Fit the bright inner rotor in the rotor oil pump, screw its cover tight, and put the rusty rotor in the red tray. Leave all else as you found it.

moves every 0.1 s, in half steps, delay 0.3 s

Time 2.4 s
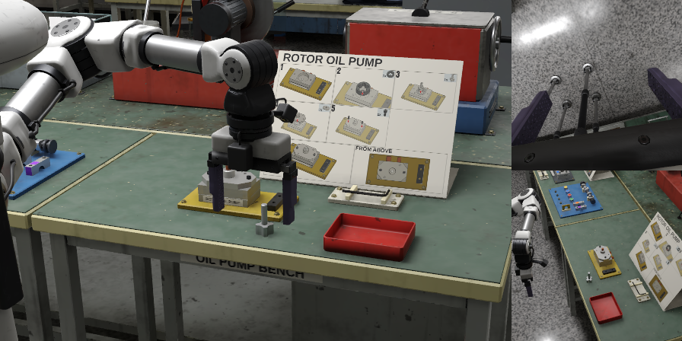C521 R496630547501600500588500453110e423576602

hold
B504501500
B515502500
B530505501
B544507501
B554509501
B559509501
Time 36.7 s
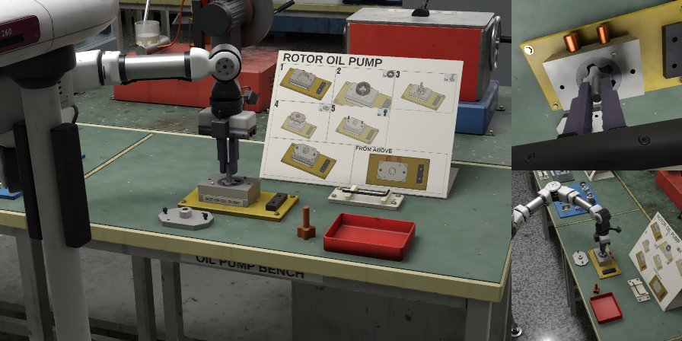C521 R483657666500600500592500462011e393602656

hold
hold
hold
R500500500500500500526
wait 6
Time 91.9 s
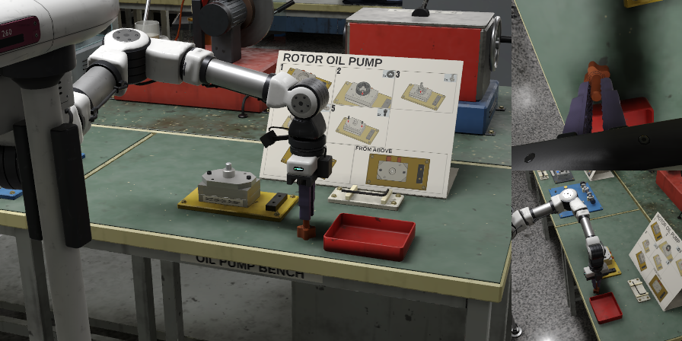C521 R521664623500600500533500594011e436591651

R500482500
R500462500
R503444501
R504438500
R515448495
R531468490
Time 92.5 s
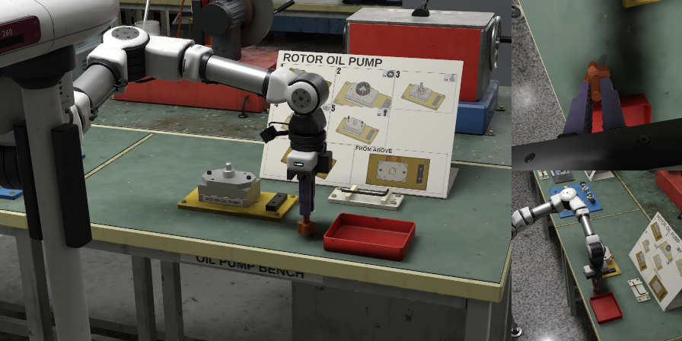C521 R521662623500600500533500594011e436589651

R551488483
R569502479
R584508472
R588508470
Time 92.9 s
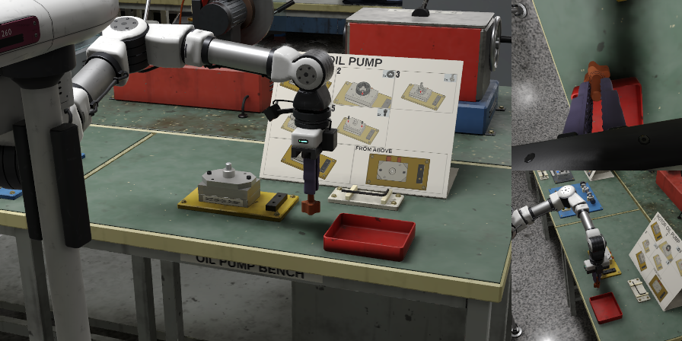C521 R525650622500600500533500594011e438585648

R578506473
R561506480
R539508489
R522510494
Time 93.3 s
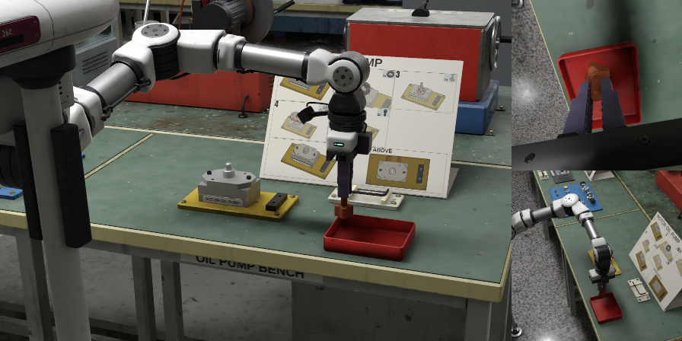C521 R541651617499600500533500594011e454588642

R508508498
hold
hold
hold
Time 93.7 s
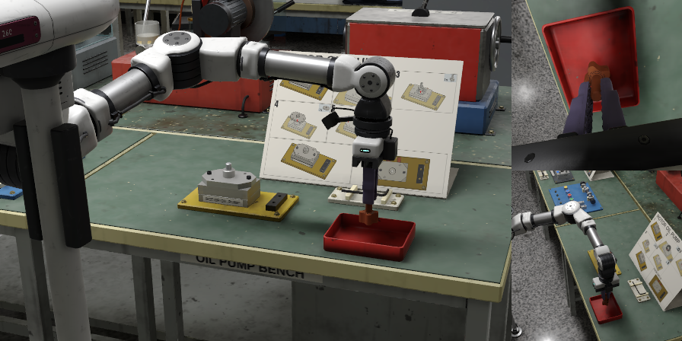C521 R550653614500600500533500594011e463590637

R500516500
R500532500
R500540500
R500534500
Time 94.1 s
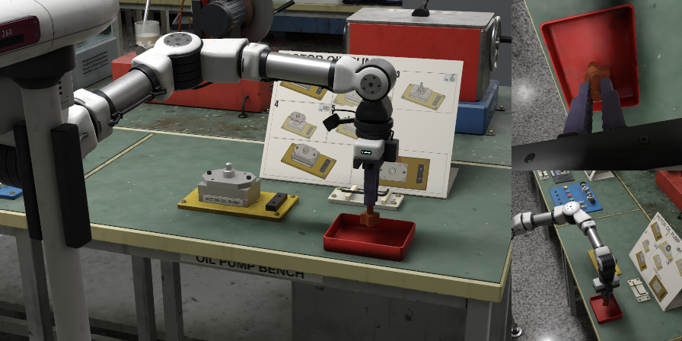C521 R551653613500600500533500594011e463591637

R499528498
R499522498500500500519
R500512500
hold
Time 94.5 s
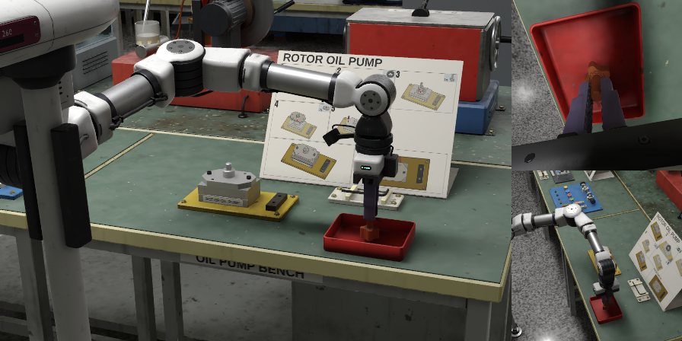C521 R551661614500600500533500594011e463594637

hold
hold
hold
hold
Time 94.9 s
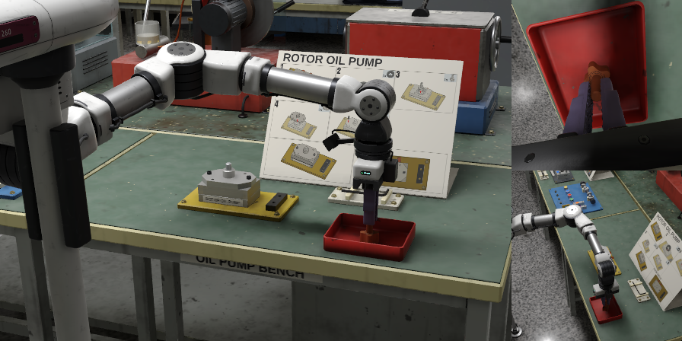C521 R551663613500600500533500594011e464595637

hold
hold
R500478500
R500452500500500500540
R502422499500500500540
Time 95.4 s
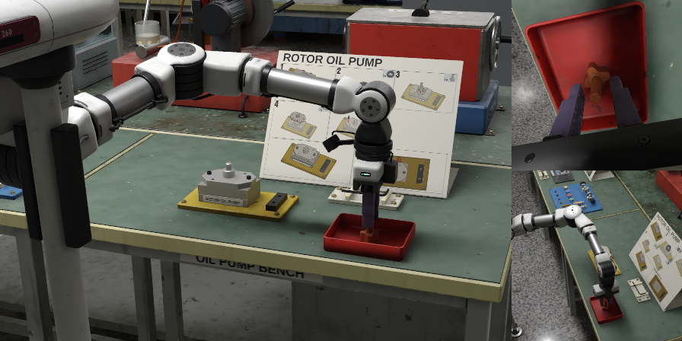C521 R551664614500600500533500594030e464596637

R501404502500500500540
R502390499500500500540
R501390502500500500540
R500400500500500500540
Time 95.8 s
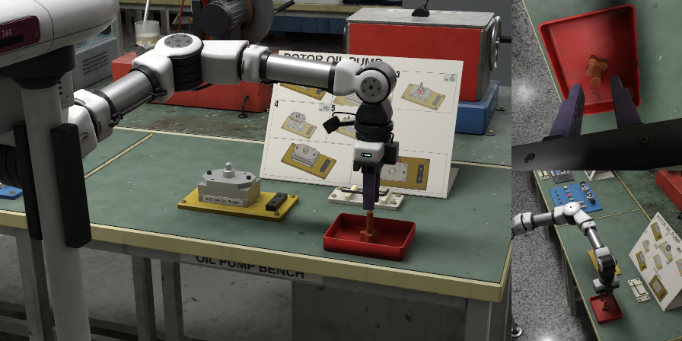C521 R551652613500600500533500594030e463591637

R500416500500500500540
R502442499500500500540
R500468500
R501488502
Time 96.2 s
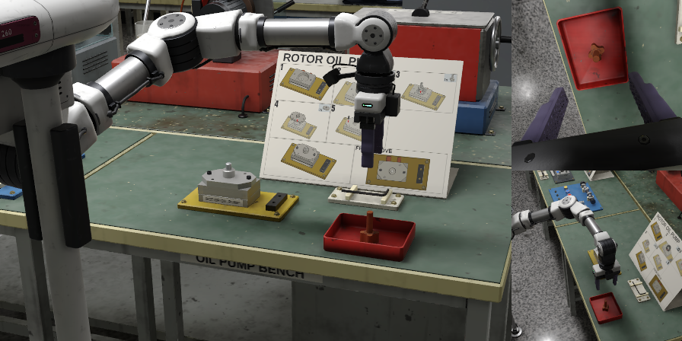C521 R551630613500600500533500594070e462581634

hold
hold
hold
hold
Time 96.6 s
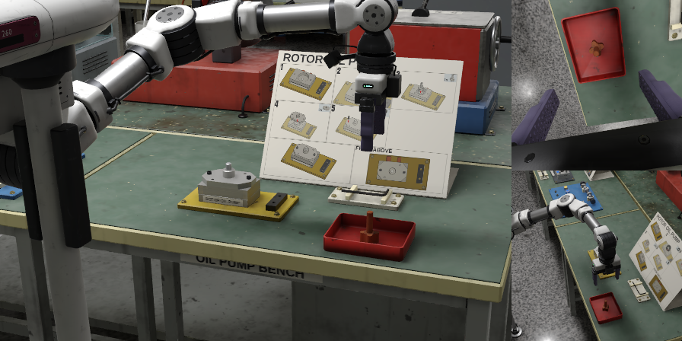C521 R551623613500600500533500594099e463578632

hold
hold
hold
hold
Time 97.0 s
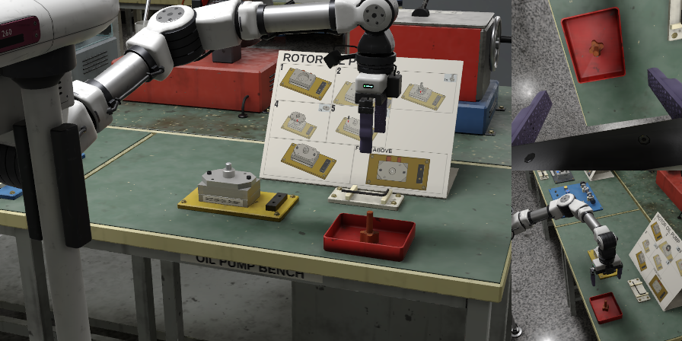C521 R551624613500600500533500594110e463578632

hold
hold
hold
hold
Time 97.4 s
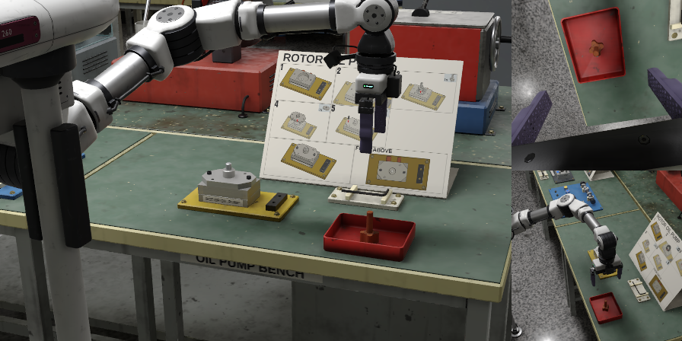C521 R551624613500600500533500594110e463578632

done
